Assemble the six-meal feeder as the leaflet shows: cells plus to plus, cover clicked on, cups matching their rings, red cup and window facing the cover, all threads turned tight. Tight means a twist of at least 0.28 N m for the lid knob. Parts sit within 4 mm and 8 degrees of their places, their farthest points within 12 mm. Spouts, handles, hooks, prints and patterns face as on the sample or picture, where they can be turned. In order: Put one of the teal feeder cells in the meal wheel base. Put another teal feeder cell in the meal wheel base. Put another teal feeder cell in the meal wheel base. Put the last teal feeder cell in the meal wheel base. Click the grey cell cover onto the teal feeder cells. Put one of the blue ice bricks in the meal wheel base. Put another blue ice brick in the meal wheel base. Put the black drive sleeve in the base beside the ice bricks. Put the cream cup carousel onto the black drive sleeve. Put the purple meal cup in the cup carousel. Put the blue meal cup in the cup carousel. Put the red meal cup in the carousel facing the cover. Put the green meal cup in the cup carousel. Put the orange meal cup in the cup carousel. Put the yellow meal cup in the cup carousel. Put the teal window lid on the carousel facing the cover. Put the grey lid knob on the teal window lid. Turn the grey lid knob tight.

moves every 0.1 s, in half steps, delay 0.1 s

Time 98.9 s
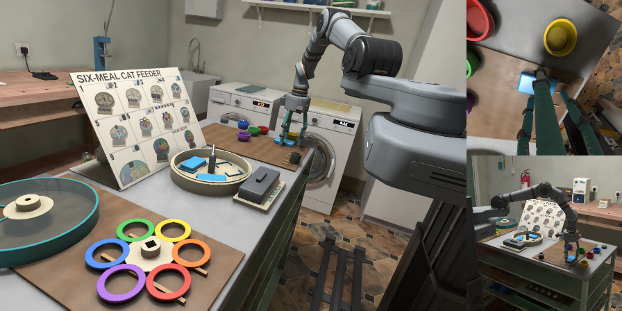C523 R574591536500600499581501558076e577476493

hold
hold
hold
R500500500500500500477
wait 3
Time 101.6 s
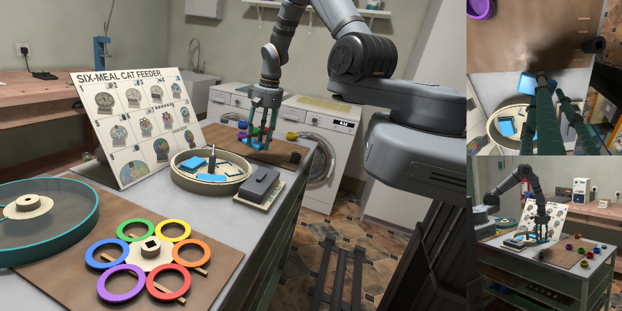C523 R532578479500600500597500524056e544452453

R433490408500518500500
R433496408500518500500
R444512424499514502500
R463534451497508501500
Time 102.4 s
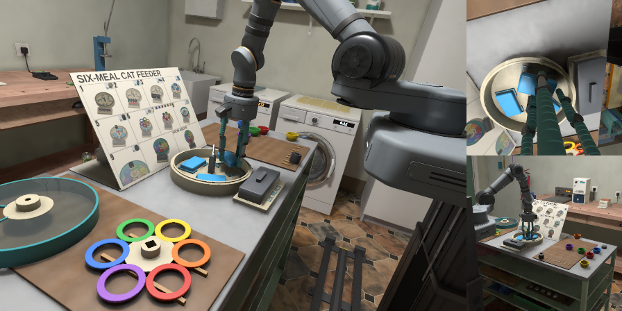C523 R511583452500600500600500506056e527455434

hold
hold
R500500500
hold
hold
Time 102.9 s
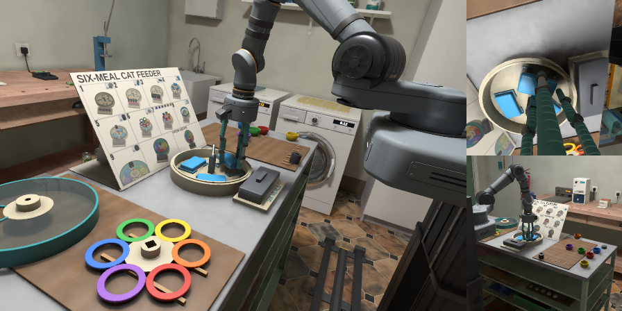C523 R512584452499600500600501506056e527455435

hold
R498510499499498509500
R497522501502498517500
R502522504502500517500
R503516502
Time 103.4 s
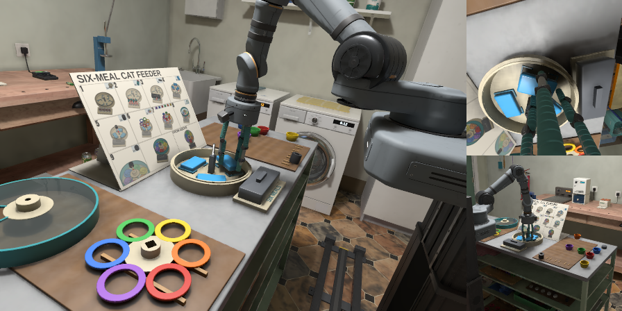C523 R511587452493600500600507507056e529457436

R505510499501500503500
R507506500
R507506500500500496500
R504508498501498487500e467498518
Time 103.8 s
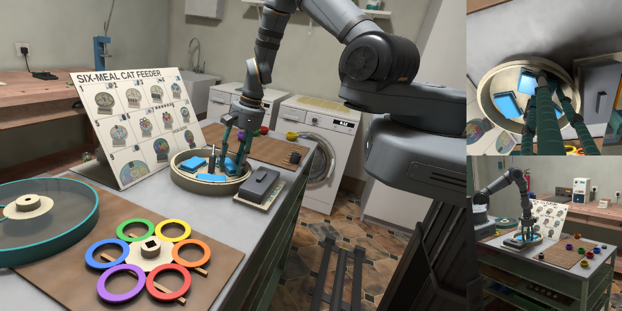C523 R512589452488599500599511506056e532460434

R501506498501500482500e453498526
R498506499500502488500
R498506499499502495500
R498504499
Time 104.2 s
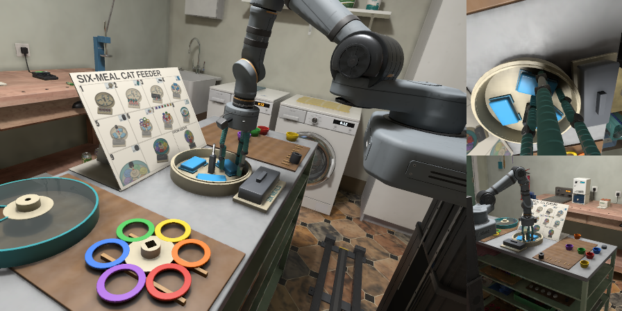C523 R512590452499600501600501507056e525459438

R498504499
hold
hold
R500504500500500500510
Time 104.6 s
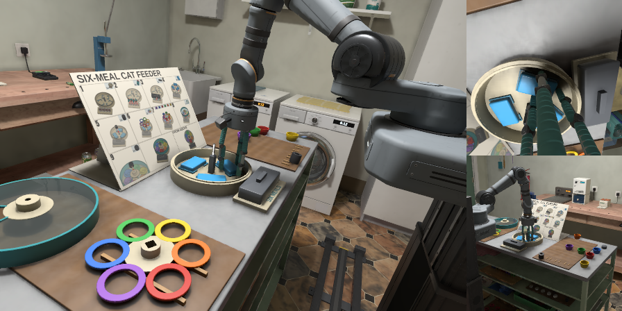C523 R512590452499600501600501506056e524460438

R500504500500500500508
hold
hold
hold
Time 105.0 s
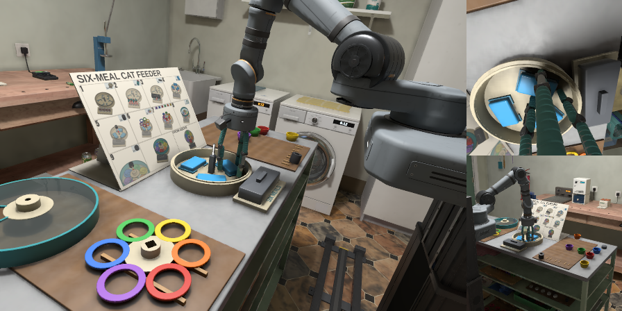C523 R512591452499600501600501506064e524460438

hold
R500480500
R502456501
R514436508500502500500
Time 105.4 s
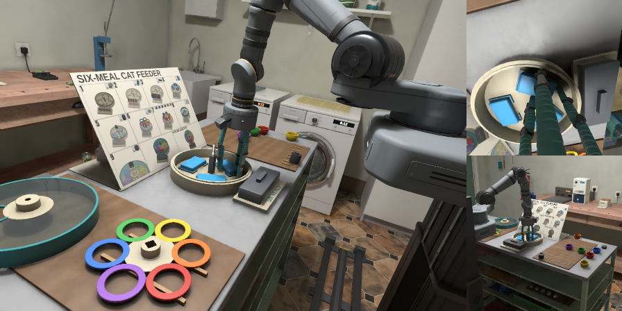C523 R512589452499600501600501506064e525459437

R531432518500504500500
R559452534500510500500
R582478550498516499500
R593492558498518499500
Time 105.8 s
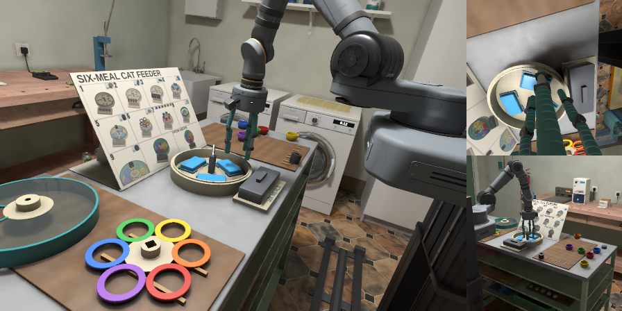C523 R519576456499600502600501502064e534448436

R598496559498518499500
R595498555498518499500
R595498555499518497500
R594498557501518498500
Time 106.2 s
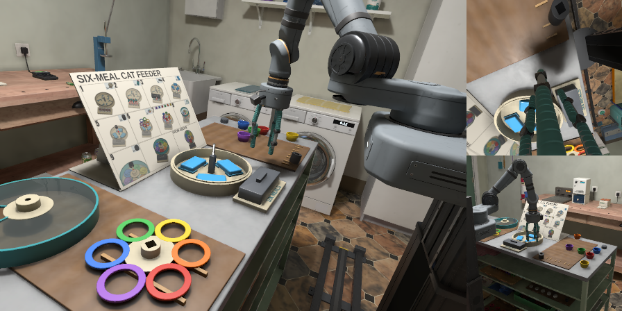C523 R539575469499600500599502489064e548446447

R593498558500516500500
R593498556498516499500
R590500552499516497500
R570510543501514498500
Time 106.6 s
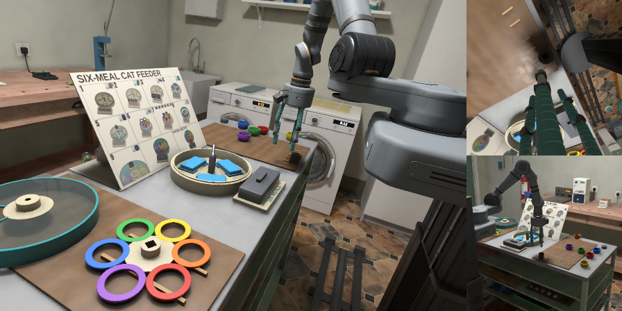C523 R560574481499600500597501476064e563446458

R549518528501510498500
R526520515
R509518505500502500500
R501510503
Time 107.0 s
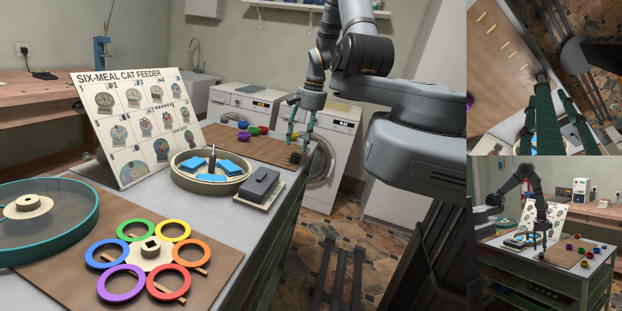C523 R572577488499600500595501469064e571449465

hold
hold
hold
hold
R500516500501498498500
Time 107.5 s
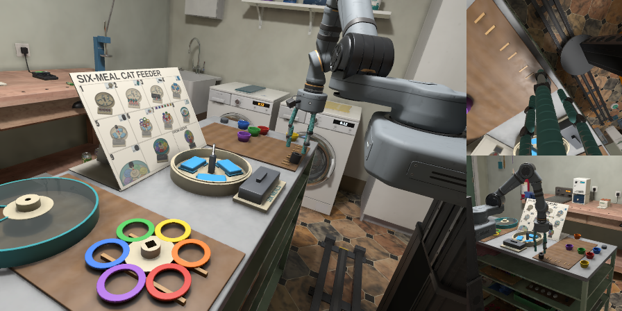C523 R572579488499600500595501468064e572450466

R500530500501496498500
R499534502
R502530501500498500500
R503522499
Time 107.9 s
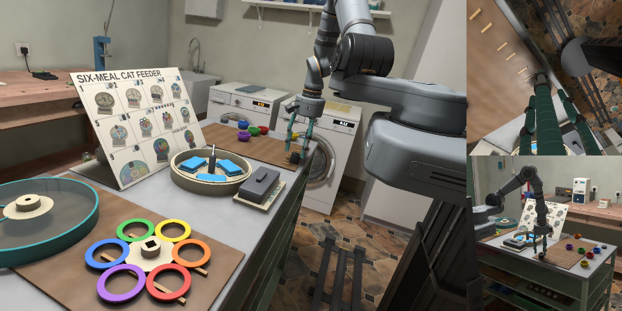C523 R572584488500600500595500470064e571454468

R500514500
hold
R500502500
hold
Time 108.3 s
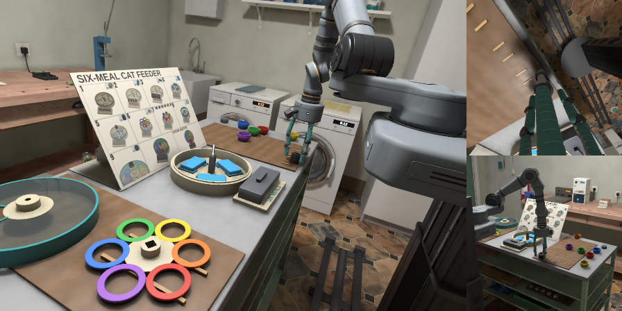C523 R572587488500600500596500471064e571457471

hold
hold
hold
R500500500500500500468
hold
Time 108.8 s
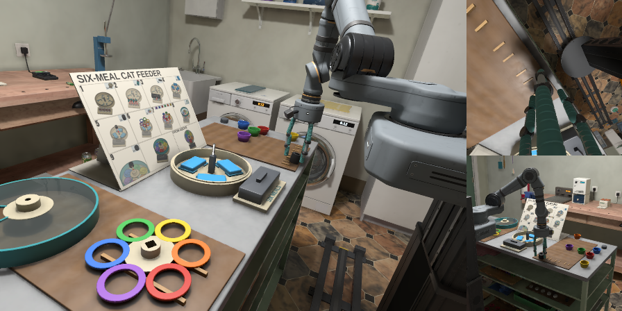C523 R572587488500600500596500471064e572457471

hold
hold
hold
hold
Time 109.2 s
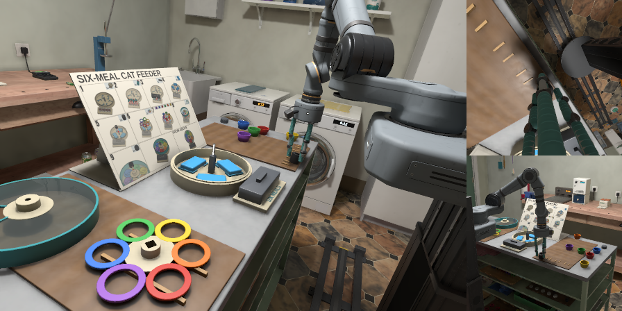C523 R572587488500600500596500471041e572457471

hold
hold
hold
R500500500500500500490
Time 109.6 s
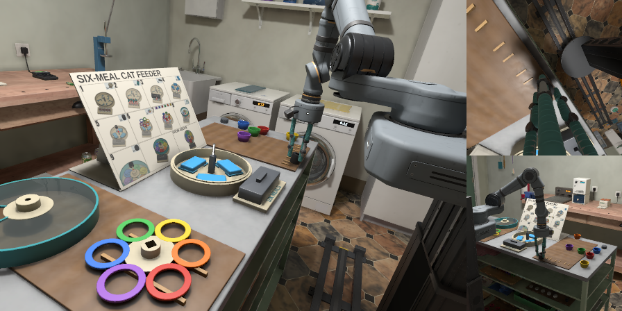C523 R572587488500600500596500471038e572457471

R497488498
R490468494
R467458481498502499500
R431458463498504499500
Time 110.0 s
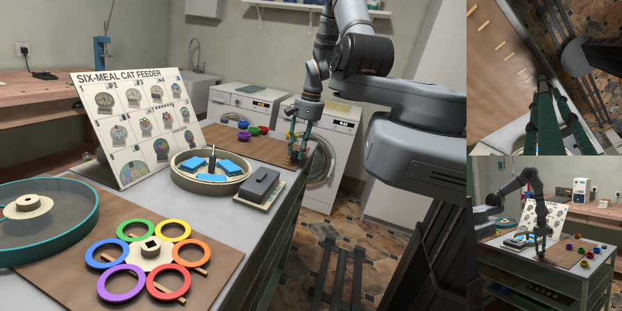C523 R571584488500600500596500470038e571454468

R406460451500504500500
R397462443500506500500
R397464443500506500500
R398464444499506502500
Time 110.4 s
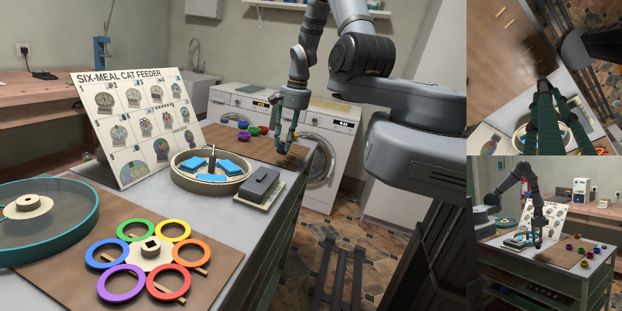C523 R553575478500600500594500467038e557447455

R397462446499506502500
R397462446497506501500
R398464444499506502500
R397464443499506502500
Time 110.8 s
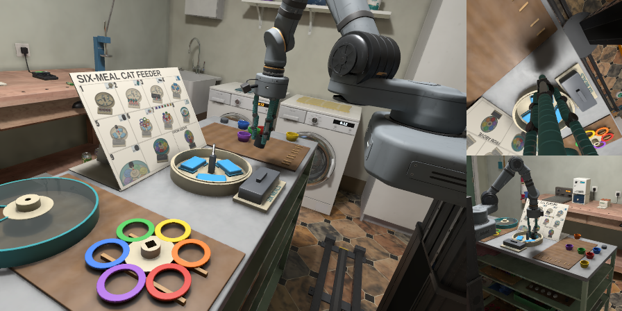C523 R530567466501600500593499463037e544442439

R397462443500506500500
R397462446500506500500
R406472451499506502500
R424486459
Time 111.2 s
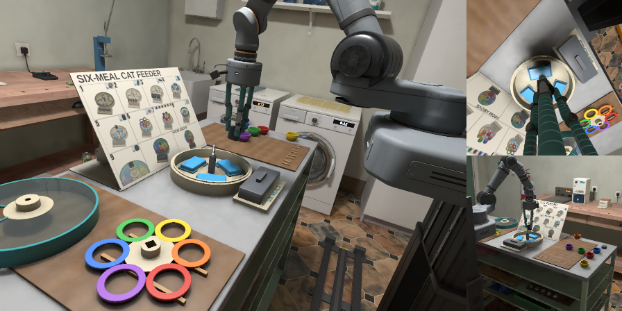C523 R508558453501600500591499458037e535441424

R447500472499502502500
R473514487
R492516498
hold
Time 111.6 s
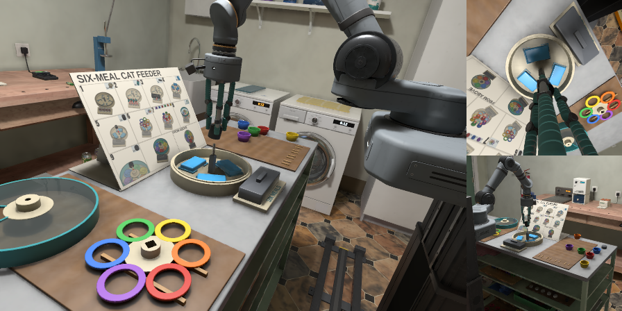C523 R495558447501600500590499456037e528443420

hold
hold
R500500500
hold
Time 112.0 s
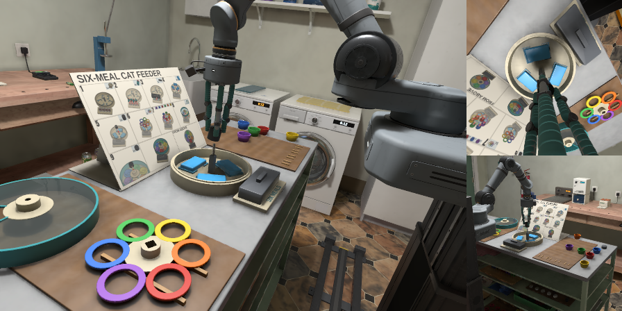C523 R495559447501600500590499456037e528443421

hold
hold
R499526502
R499550502
R499556502502502501500
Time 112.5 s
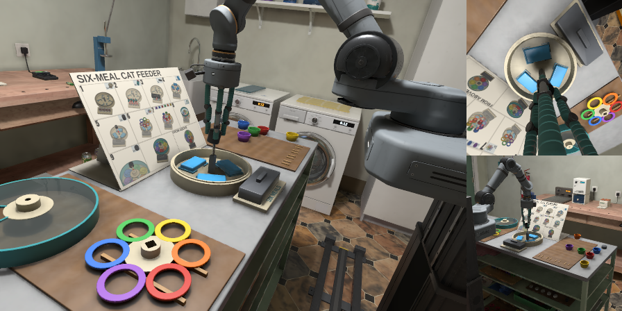C523 R495563447501600500590499456037e527445421

R499548502
R500536500501500503500
R500524500
R499514502
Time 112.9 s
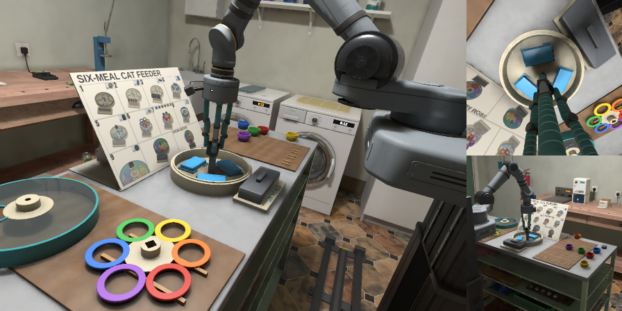C523 R495572447500600500590501456037e523450424

hold
hold
hold
R497520501
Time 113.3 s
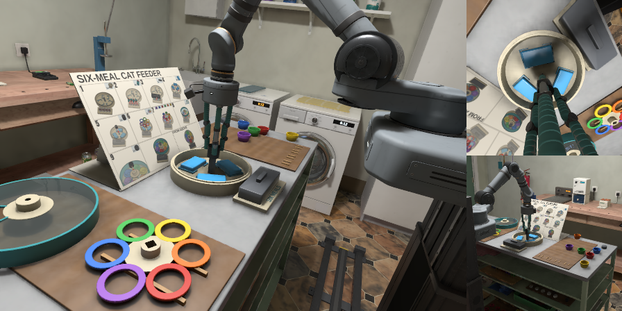C523 R496573447501600500589499455036e522451425

R496542502
R497554501500498500504
R497554501
R497542501
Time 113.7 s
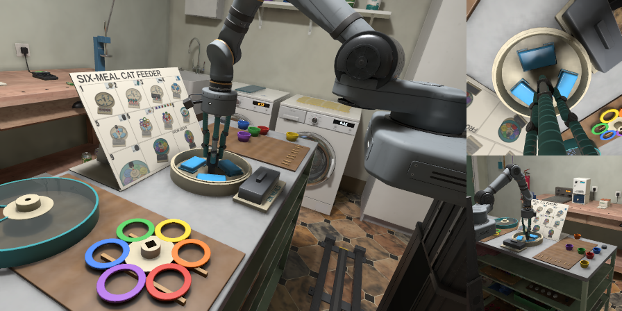C523 R496582447501600500589499455036e519456427

R497522501502498504500
R497510501
hold
hold
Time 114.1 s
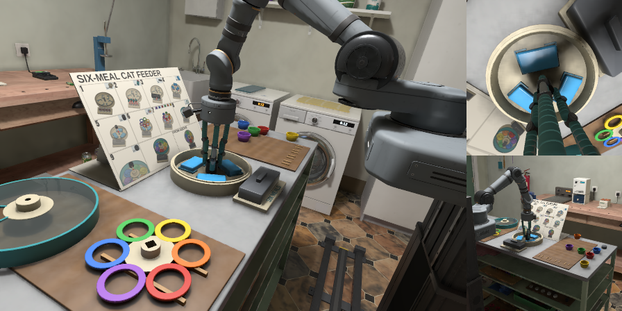C523 R496586447500600500590500455036e517461429

hold
R497500501500500500510
R497500501500500500509
R500500500
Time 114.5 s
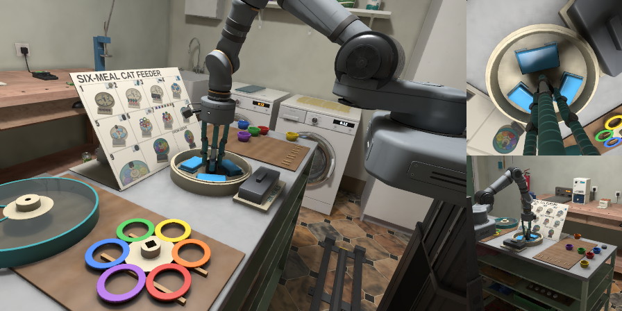C523 R495587447501600500590499456040e517461429

hold
hold
hold
hold
R500476500500500500508
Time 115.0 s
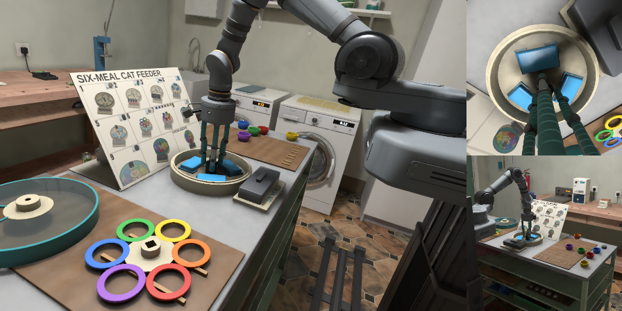C523 R495587447500600500590500456045e517461429

R500448500
R501420498
R500404493
R492410466500498500500
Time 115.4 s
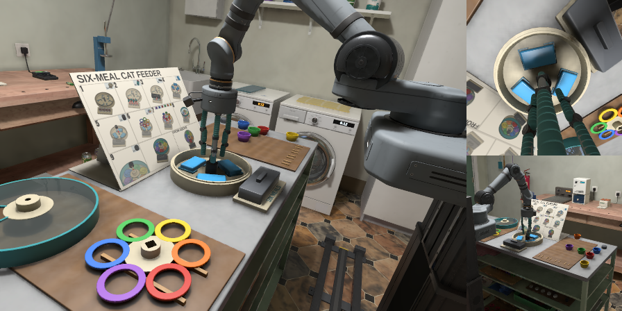C523 R495576447500600500590500456053e521453426

R485432434
R477472404
R474506388498498499500
R472522385498496499500
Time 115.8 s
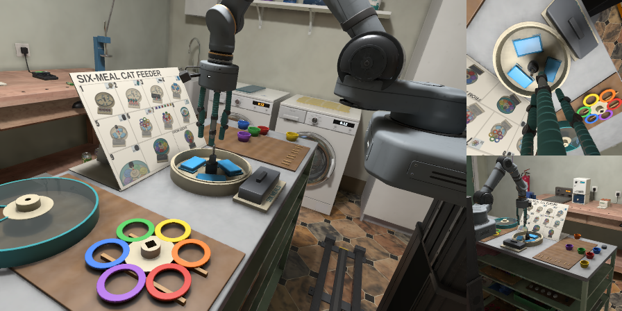C523 R492562435499600501590501456053e526443413

R473524386
R473522386500498500500
R473522386
R472522385499496502500
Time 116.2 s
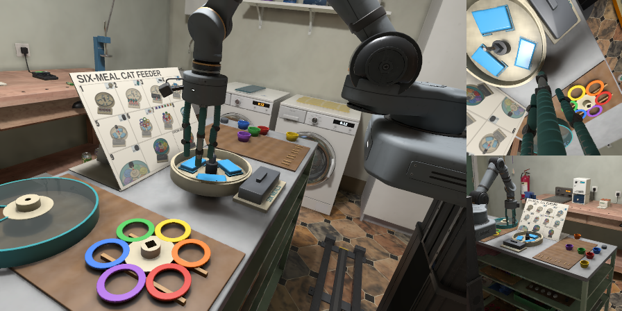C523 R486567409500600501591500458053e520446397

R471522386
R472522387
R473522386500498500500
R473522386500496500500
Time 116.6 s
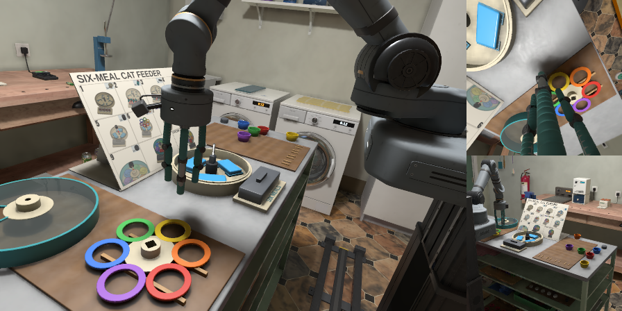C523 R480572384500600501591500460053e516450380

R473520390
R478516409497498501500
R485514429
R489510455499498502500
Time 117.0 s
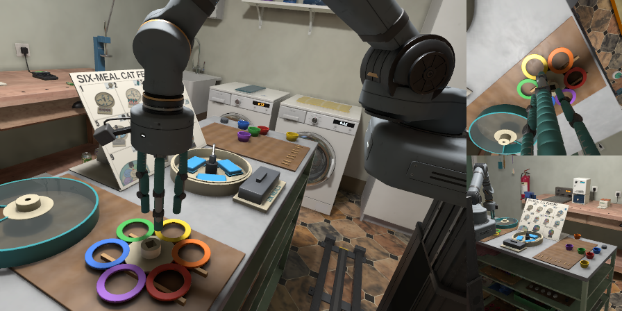C523 R475576361501600501592500462053e512457364

R493504473
R495502488
hold
hold
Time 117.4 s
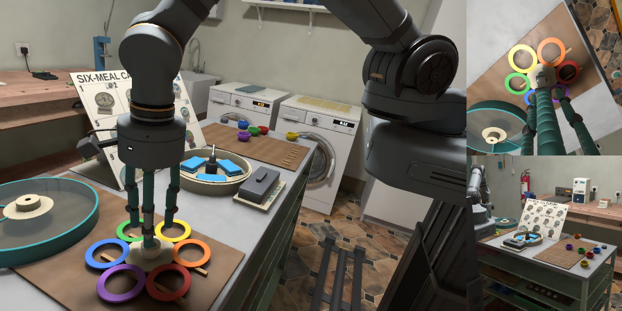C523 R473578354500600501593500462053e512459360

hold
hold
hold
R501514503
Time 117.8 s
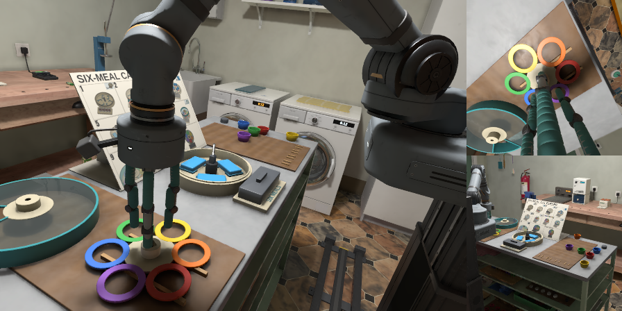C523 R473578354500600501593500462053e512459360

R501530505498502499500
R501538505
R498536503
R500530500
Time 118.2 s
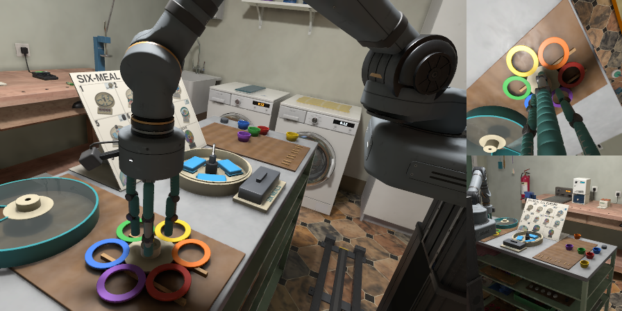C523 R473584355501600500592499461053e510463360

R501522498499500502500
hold
hold
hold
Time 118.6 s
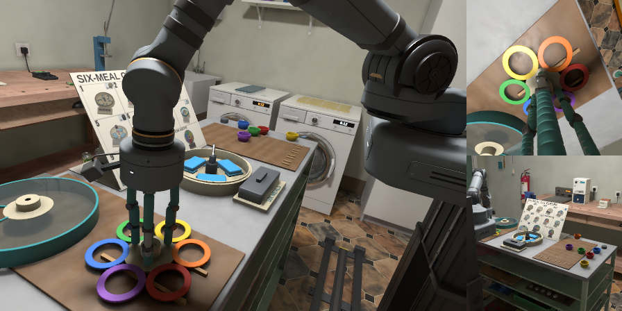C523 R473588355500600499592500461053e508466360

hold
R500502500
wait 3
R500500500500500500475
hold
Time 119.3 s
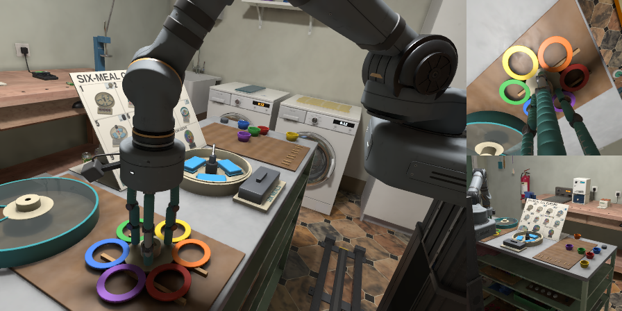C523 R473588355500600499592500461053e508466360

hold
hold
hold
hold
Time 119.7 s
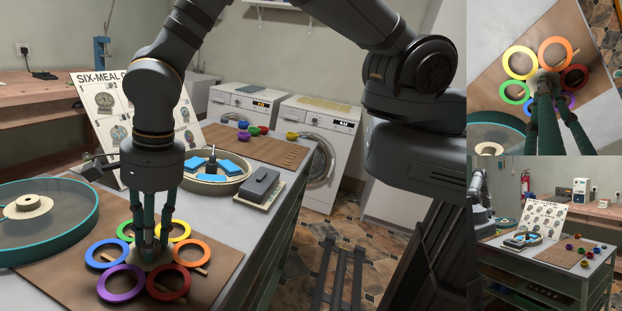C523 R473588355500600499592500461035e508466360

hold
hold
R500500500500500500490
hold
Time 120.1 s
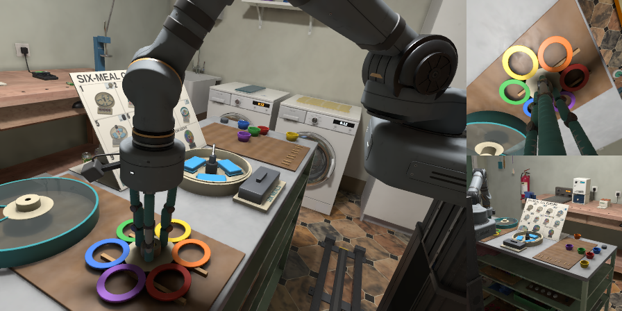C523 R473588355500600499592500461034e508466360

R500488500
R502466501
R502438504
R502412508
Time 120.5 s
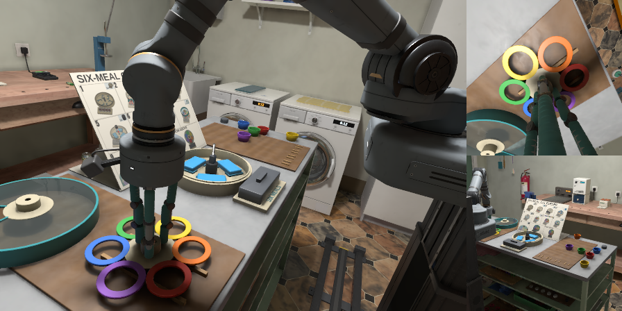C523 R473585355500600499592500461034e509463360

R508410530501496498500
R515430566501490498500
R521458595501486498500
R525476609498486499500
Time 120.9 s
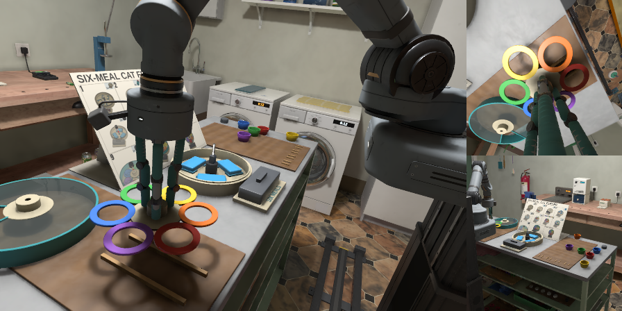C523 R475567362499600500594501465034e517451366

R528486613498484499500
R528488613501484498500
R526488612503486499500
R528488613503486499500
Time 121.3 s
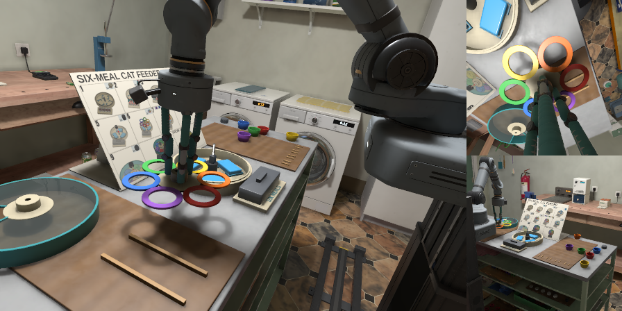C523 R481563386500600499597500476034e520445382

R529488611501484498500
R526488612500484500500
R526488612500484500500
R528488613501484498500
